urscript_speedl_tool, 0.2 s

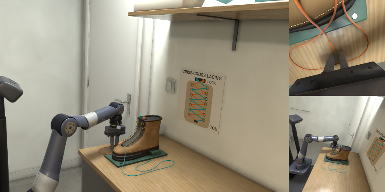R -135 626 1481, -1 100 0, -83 -1 -56, 18. Base. Camera 642, 1 21 98, 100 -6 0

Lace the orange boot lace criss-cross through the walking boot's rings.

speedl(in_tool([0.000, 0.003, -0.002, 0.00, 0.00, 0.00]), a=5)
rq_move(203)
set_base([0.000, 0.000, 0.00])
